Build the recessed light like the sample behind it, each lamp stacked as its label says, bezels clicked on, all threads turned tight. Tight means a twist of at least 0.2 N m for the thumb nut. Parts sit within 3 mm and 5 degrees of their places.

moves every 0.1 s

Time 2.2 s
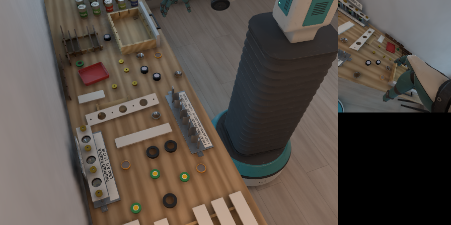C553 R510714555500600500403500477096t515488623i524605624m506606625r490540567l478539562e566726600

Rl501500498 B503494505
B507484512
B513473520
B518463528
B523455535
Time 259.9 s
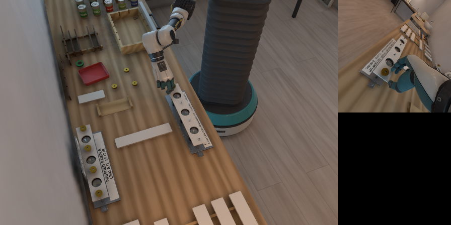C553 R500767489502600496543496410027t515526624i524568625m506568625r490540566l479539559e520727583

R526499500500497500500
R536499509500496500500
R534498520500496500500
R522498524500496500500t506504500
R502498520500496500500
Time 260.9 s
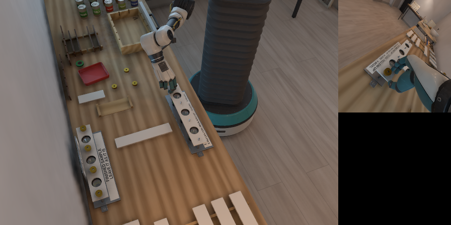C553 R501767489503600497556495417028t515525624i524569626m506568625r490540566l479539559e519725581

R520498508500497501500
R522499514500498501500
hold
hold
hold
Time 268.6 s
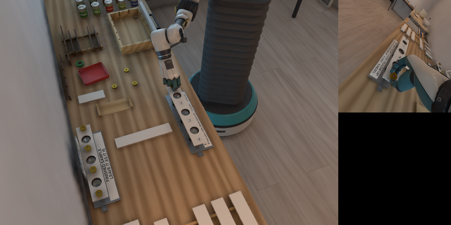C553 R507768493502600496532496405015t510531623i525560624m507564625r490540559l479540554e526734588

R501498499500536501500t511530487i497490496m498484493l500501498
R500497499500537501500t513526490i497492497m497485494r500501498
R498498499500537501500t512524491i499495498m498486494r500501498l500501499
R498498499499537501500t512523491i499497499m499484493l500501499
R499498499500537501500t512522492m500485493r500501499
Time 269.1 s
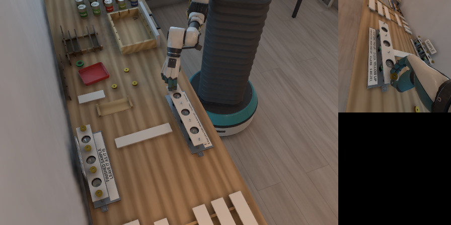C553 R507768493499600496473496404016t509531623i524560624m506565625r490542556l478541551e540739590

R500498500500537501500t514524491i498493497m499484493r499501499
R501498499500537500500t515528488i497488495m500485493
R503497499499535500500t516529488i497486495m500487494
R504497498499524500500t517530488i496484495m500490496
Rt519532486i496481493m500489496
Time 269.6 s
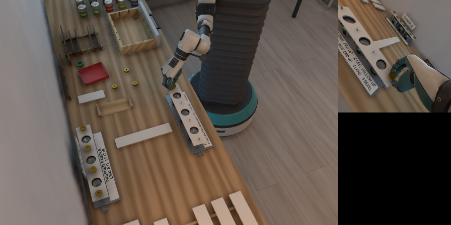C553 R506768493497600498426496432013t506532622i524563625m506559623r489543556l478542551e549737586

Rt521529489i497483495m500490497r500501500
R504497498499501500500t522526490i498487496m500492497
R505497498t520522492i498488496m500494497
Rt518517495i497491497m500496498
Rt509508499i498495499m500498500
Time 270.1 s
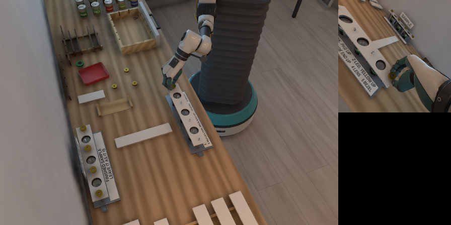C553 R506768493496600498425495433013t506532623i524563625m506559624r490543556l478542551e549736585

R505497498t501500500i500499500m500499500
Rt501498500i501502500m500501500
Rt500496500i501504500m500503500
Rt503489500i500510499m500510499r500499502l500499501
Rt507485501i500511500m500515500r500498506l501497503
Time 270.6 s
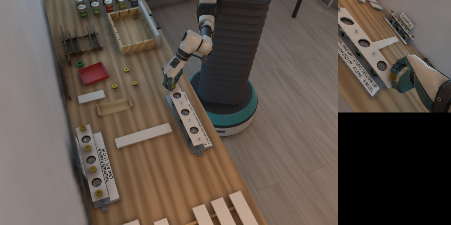C553 R507767492497600497425495434024t506527623i525567625m506565625r490543556l478541551e550736585

Rt507490501i499508500m500515500r500499504l501498505
Rt507495501m500507500r501497504l501499503
Rm500500501r500498504l500500502
Rt503501500l500500502
R500494502r500500502
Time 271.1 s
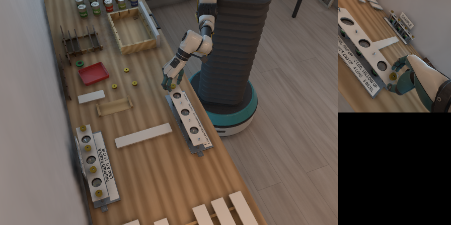C553 R507767492497600497425496434044t514517624i524575625m506577626r490539564l478539556e550736585

R499487502r500500502l501500502
R491481508500496500500
R478480517500490500500r500501502l500500502
R464485528500485500500l500500502
R456492534500482500500
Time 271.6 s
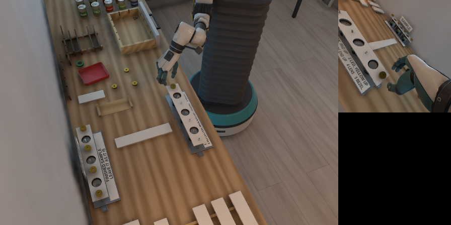C553 R499761498497600497433496426042t515518624i524575625m506576626r490540566l478539559e542739589

R453497537500480500500
R453498537500480500500
R454498536500480500500
R454497535500480500500
R454498536500479500500
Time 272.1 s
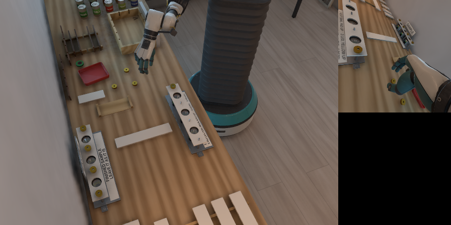C553 R475760516498600496462496408042t515518624i524575625m506576626r490540566l479539560e510738612

R454498536500480500500
R454501536500480499500
R455505535500481499500
R461515530500484499500
R472527522499488500500
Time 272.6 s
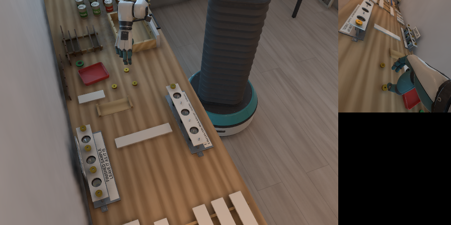C553 R452763532499600496494496400042t515518624i524575625m506576626r490540566l479539560e484719632

R485532513499493500500
R494527505500497500500
R499516501
R501507500
hold
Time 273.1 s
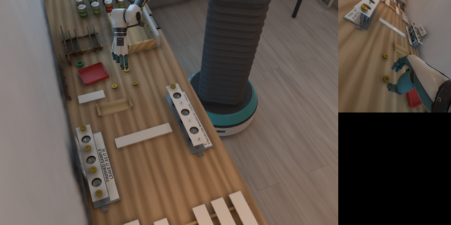C553 R448775536500600496500496400042t515518624i524575625m506576626r490540566l479539560e486721631

hold
hold
R502511500t500504500i500495500m500494499
R501522500
R501525500t500504500
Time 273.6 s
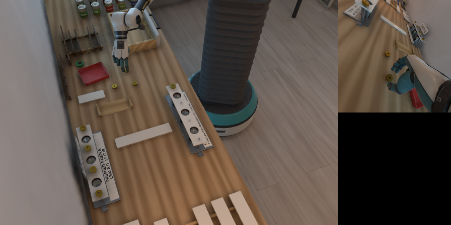C553 R448781536500600496500496400035t516521624i524571625m506571625r490540566l479539560e488723630

R501518500t499500500i500499500m501500500
R501513501t500511498i499495499m500495499r500500498l500500499
R501509501t500502500i500499500m500500501r500500499l501500500
Rt501512498i499494499m500494499r500500498l500500499
Rt500497501i501502500m500502500r500500501l500500501
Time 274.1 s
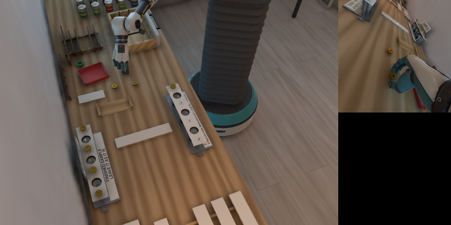C553 R447786536500600496500496400023t515528623i523566625m506567625r490540565l479539559e490726627

Rt499496501m500502500
Rt499493502i501504501
Rt499493502
Rt500501501i500496500m500496500
Rt500503500
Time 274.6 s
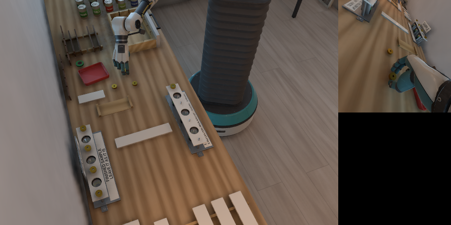C553 R448785535500600496500496400026t515527624i524568625m506568625r490540566l478539560e490726627

Rt500504500i500495500m500496500
Rt500504500i500496500m500496500
Ri500495500m500496500
Rt499500500i499499500m501500500
Rt500510497i499495498m500496498r500500499l501500499
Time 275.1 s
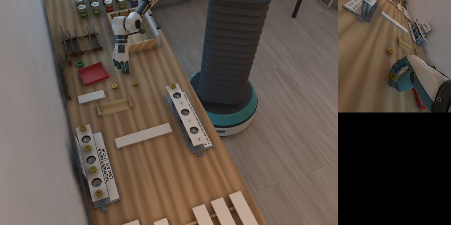C553 R447785536500600496500496400021t516528625i524565626m507565625r490540566l478539560e490726627

Rt502521493i498491497m499492496r500500497l501500497
Rt503529489i498487496m499488495
Rt503527490r500500497l501500497
R502498500i498487496m500488495r500500497l501500497
R502491500m500487495r500500497
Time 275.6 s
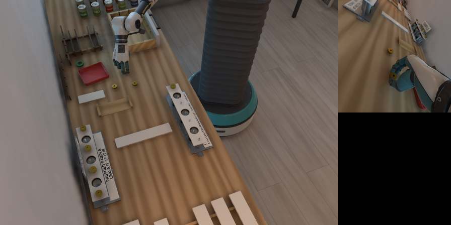C553 R448785536500600496500496400017t516531624i524563625m506564625r490540562l479539555e490726628

R502480499r500500497l500500498
R501467500t501518494i498491497m500491497r500500497l500500498
R501457500l500500498
R501450501r500501497l500501498
R500451497500498500500
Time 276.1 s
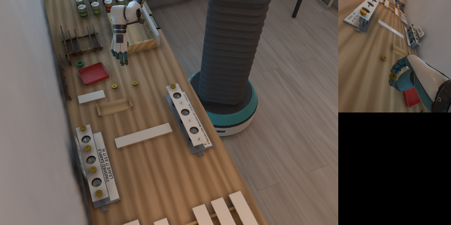C553 R447768536499600496500496400018t516531624i524563625m506564625r491541558l479540552e484719633

R498459490500495500500
R497471485500493499500t501519493r499501499l500501499
R497482486500494499500t502522492i499489496m499489495
R498492492500496500500t501518494i499491497m500491496r499501499l500501499
R500496497r500501499l500501499
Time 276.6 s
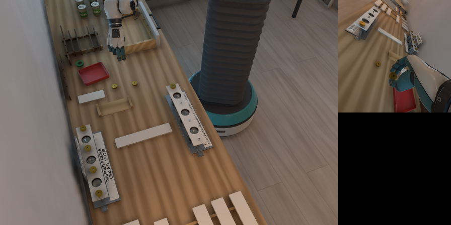C553 R446758530500600496509496401017t515531624i524563625m506564625r490542556l478541551e482715626

Rm500491497r500502499
hold
hold
B500500501
B505501507
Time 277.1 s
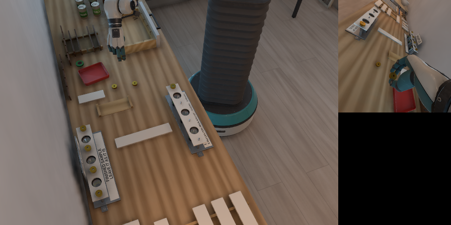C553 R446757530500600495509495401018t515531624i524563625m506565625r490543556l478542550e482715625

B513503519
B522506534
B531509548
B538512559
B543513567
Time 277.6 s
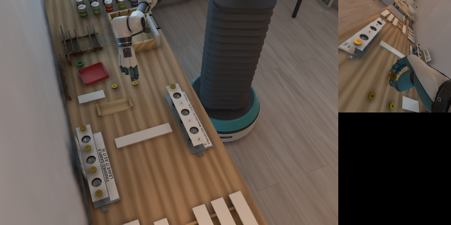C553 R462757499501600495522495403018t515531624i524563625m506565625r490543556l478542550e486715597

B546514572
B547515574
B547515574
B544514570
B539512562
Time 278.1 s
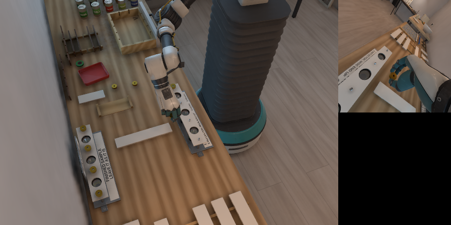C553 R510758439502600496549496413017t515531624i524563625m506565625r490543556l478542550e502715546

B533510552
B525507539
B516505526
B507502511
hold
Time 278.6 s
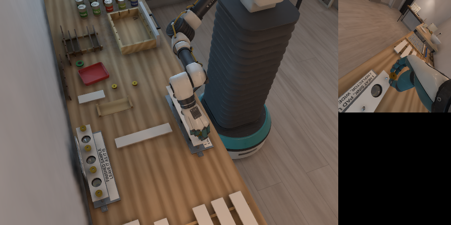C553 R531758422502600497557496418018t515531624i524563625m506565625r490543556l478542550e514714523

hold
hold
hold
hold
hold
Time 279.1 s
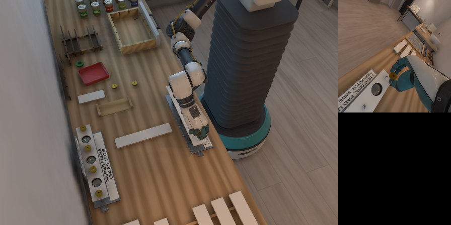C553 R531757422503600496557495418018t515531624i524563625m506565625r490543556l478542550e515715523

R501498501
hold
hold
R503499501
R506500500
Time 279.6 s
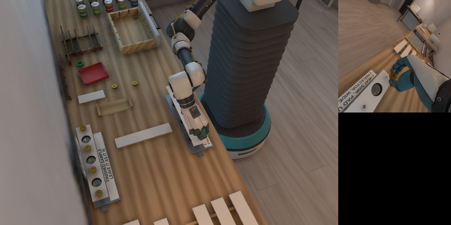C553 R531758422503600496557495418018t515531624i524563625m506565625r490543556l478542550e515715523

R506501500
R503502500
R501501501
hold
hold
Rt503518495m500490496
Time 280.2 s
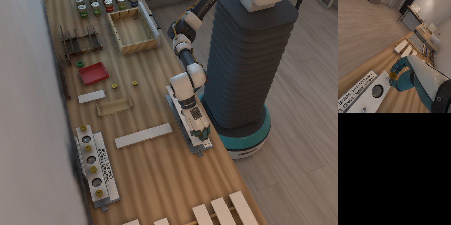C553 R532759422503600496557496418018t515531624i524563625m506565625r490543556l478542550e516716522

hold
hold
hold
hold
R502502502
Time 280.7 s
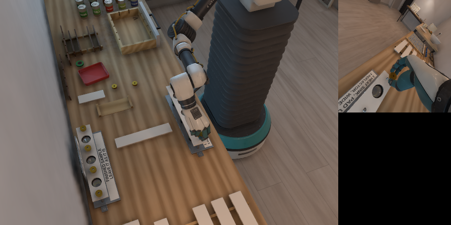C553 R532759422503600496557496418018t517531624i524563625m506564625r490543556l478542550e516716522

R502506503
R502510503t501518494
R501509502
R501507501
R501505501
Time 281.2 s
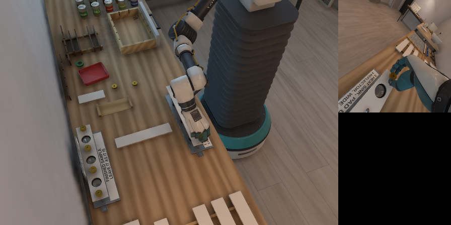C553 R532763423503600496557496418018t517531624i524563625m506564625r490543556l478542550e517718523

R501505501
R501504501
Rt500520493
R501500501t501522492i498489497m500489496
Rt500521492i498490497m500490495
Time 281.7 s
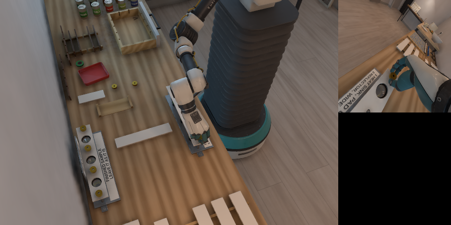C553 R532766422503600496557495418017t516531624i524563625m506564625r490543556l478542550e518719523

Rt501518494i498492498m500490496
hold
Rm500490496
R501499501
R501500501500508500500
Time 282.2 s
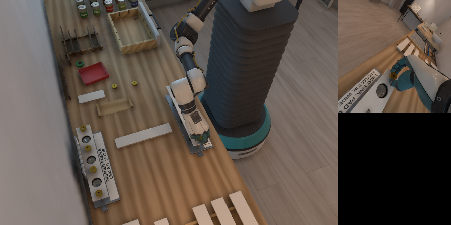C553 R532766422503600496557496418018t516531624i524563625m506564625r490543556l478542550e519719523

R501500501500523500500
R502499502500535500500
R502499502500541500500t501521493i498490497m499489496
R502499501500545500500t502523491i498488496m499487494
R502499501500549500500t503525490i498487496m499485494
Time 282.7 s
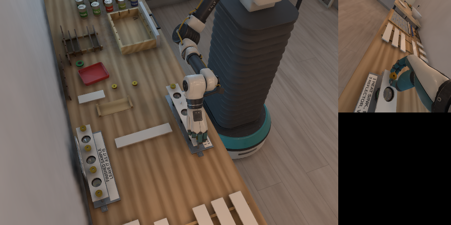C553 R533766422501600496506496400017t515532624i524563625m506565625r490543556l478542550e523727529

R502499500500554501500
R502498500500556501500i498487495
R502498500500542501500
R501498501500521501500
R500498501
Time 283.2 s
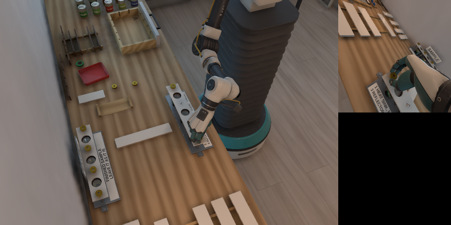C553 R533766422497600496438495422016t514532624i525562625m505565625r490543556l478542550e543736523

hold
hold
R491499497500499500500t502515495i498493498m500491496
R487500492500497500500t500503500i500499500m500498500
R501500483500496500500t499500500i500503501m500503501
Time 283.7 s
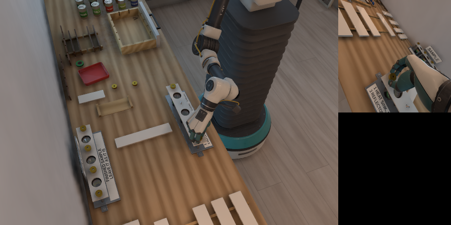C553 R532766421498600496438496421018t515527625i524561624m505561624r490543556l478542550e542735522

R520500478500496500500t499502499i501507501m500509502
R530501491500496500500t500506498m500506501
R523500513500496501500t501502499m500503500
R499499533499496501500i500502500r500499502l500499501
R475496538499496500500i499501500m501501500r500498506l501498505
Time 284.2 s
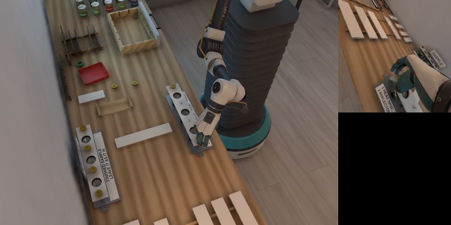C553 R539767421497600496444495417027t514526624i525567625m506569626r490543556l478542551e546737523

R459497526500495500500t501499500i499501500r500498504l500498504
R457499509501496500500m499487497
R476499487501497500500i497489498r500500502l500500502
R503497469500497500500i499497499m500499499
R533498467500496500500m500501500r500500502
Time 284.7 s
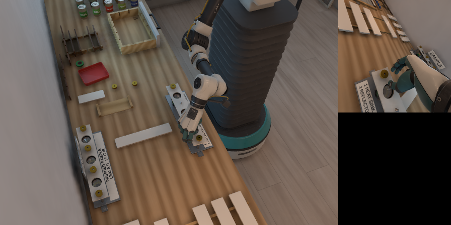C553 R525767422498600496450495413026t515525624i524567625m506567625r490541562l478540556e534733525

R547499478500495500500r500500502l501500502
R544498498499495499500i500501501r500500502
R527497516499496500500t514511501r500500502
R494500532500497500500t503504500r500500502l500500502
R468499533500496500500t500501500
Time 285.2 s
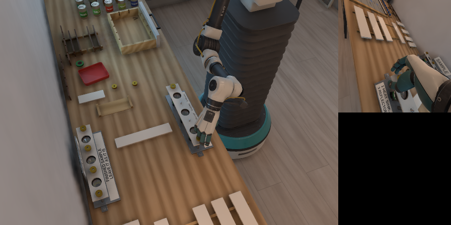C553 R539767422498600496457495410027t517526625i524568626m506569625r490541564l479539558e542737526

R454498519500496500500r500499501
R455500503501497500500m498488498r500499501
R478499484501497500500i497490498m499494499
R508496470500496500500i499497499m500499500
R538497472500496500500
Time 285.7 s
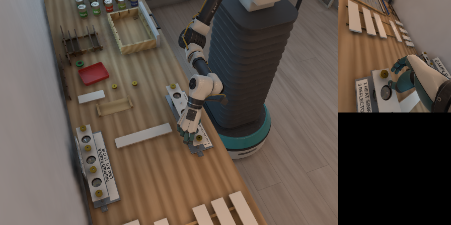C553 R525767421499600496464496407027t515526624i523567625m506568625r490540566l478539559e531731525

R549498485500496501500i501501500
R544498504499496499500
R525497519499496500500t514511500
R489500531500497500500t504504500
R464499528500496500500t500501500
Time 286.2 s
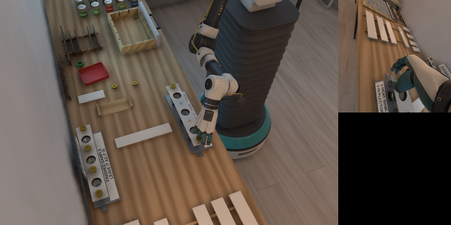C553 R539767423498600496470495405027t516526624i524568625m506569625r490540566l478540559e537736528

R453498512500496499500
R456500497501497500500m497488497
R480499481500497500500i497491499m499494498
R512497472500496500500m500499500
R540498477500496500500
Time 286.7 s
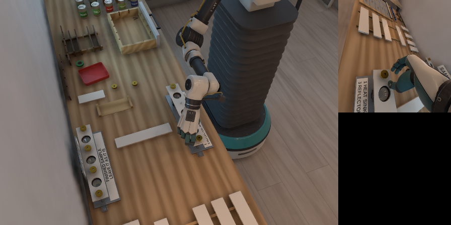C553 R526767420500600496477496403027t515525624i524568625m506567625r490540566l478540559e528730526

R551498491500496501500
R543498510499496500500t509502500i500501500
R523497523499496500500t516511500
R485500529500497500500t505504500
R460499523500496499500t500501500
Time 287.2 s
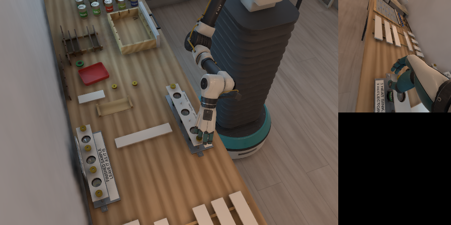C553 R539767424499600496484495401027t517526624i524569625m506568625r490540566l478540559e532734529

R451498506500496499500
R456500491501496500500m498489497
R484499479500497500500i498491499
R516497474500497501500m500499500
R542498482500496501500i500499500
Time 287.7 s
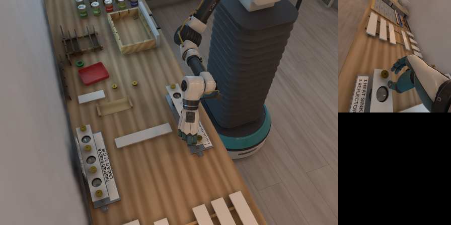C553 R526767419500600496490496401028t515525624i524568625m506568625r490540566l478540559e526728526

R551498498500496501500m500501500
R541498516499496499500
R518497526499496499500t514512500
R482499527500496500500t504504500
R458499517500496500500t500501500
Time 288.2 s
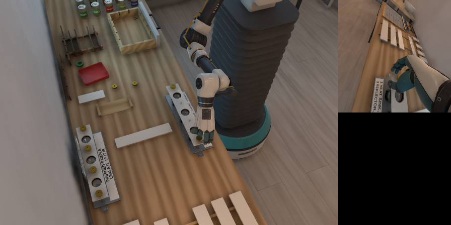C553 R538767425500600495498495400027t517526624i524568625m506569625r490540566l478540559e527731531

R452498499500496500500
R458500485501497500500m498489498
R487499477501497500500i498491499
R519497475500496500500t500499500i499497500m500499500
R545498489500496501500i500499500
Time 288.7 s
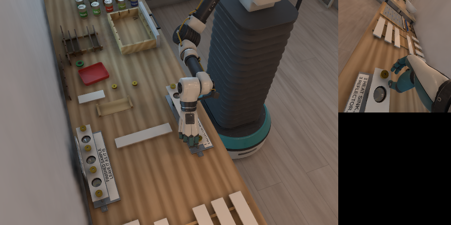C553 R527767418501600496505496400026t515526624i524568625m506568625r490540566l478540559e524726525

R551498505500496501500i500501500
R539498522499496499500
R514497528499496499500t514512500
R479499525500496500500t504504500
R457499512500496500500t500501500
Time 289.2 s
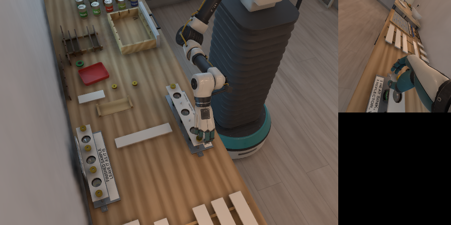C553 R538767426500600496512496401027t517526624i524569625m507568625r490540566l478540559e522729531

R453498492500496500500
R461500479501497500500m498489497
R491499475500497500500i498491499
R523498478500496500500m500499500
R546497495500496501500i500499500
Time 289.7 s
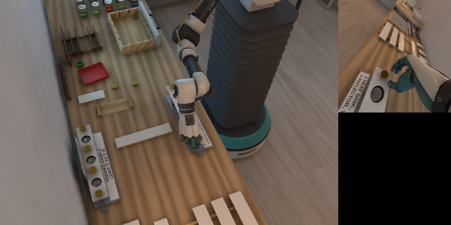C553 R527767417501600496519496402027t515525624i524568625m507568625r490540566l478540559e523724523

R549497512500496501500
R535498527499496499500
R511497530499497499500t515511500
R476499521500497500500t504504500
R457499505500496499500t500501500
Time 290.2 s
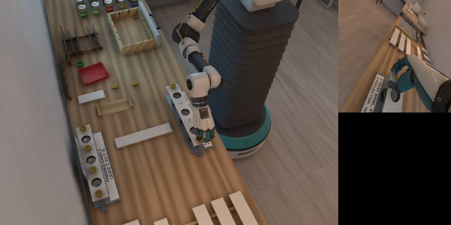C553 R537767426501600495525495403027t517526624i524568625m507569625r490540566l478540559e519726531

R459499486500496500500
R471500476501497501500m498490498
R498500479501497500500
R521497488500496500500
R536497504500496500500
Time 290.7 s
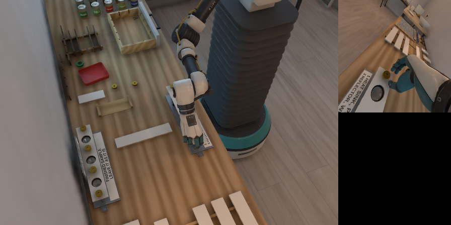C553 R529767418502600496532496405027t515525624i524568626m507568625r490540566l478540559e522723523

R537498516500496501500m500501500
R525498522499496500500
R505498520499496500500t506506500
R480498509500496500500t501502500
R467499497500496499500
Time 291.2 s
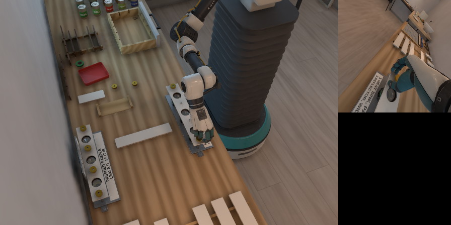C553 R536767425501600496539495408028t516526625i524568626m507569626r490540566l478540559e518723529

R467498484500496500500t499500500
R474499479501496500500m499494499
R487498484
Rm500499500
hold
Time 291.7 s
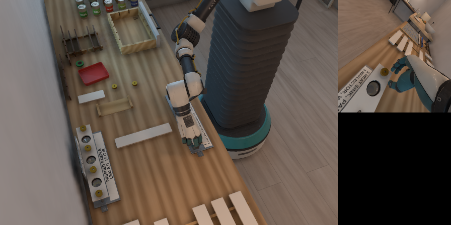C553 R525767418502600497543496410027t515526625i524568626m506568626r490540566l478540559e520719521

hold
hold
hold
hold
R501499500
hold
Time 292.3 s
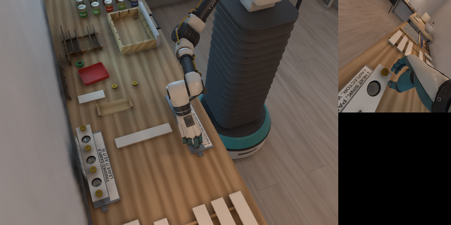C553 R525767418502600496543496410027t515526625i524568626m507568626r490540566l478540559e521719521

hold
hold
R513498500499498500500
R526498500499497500500
R536498509500496500500
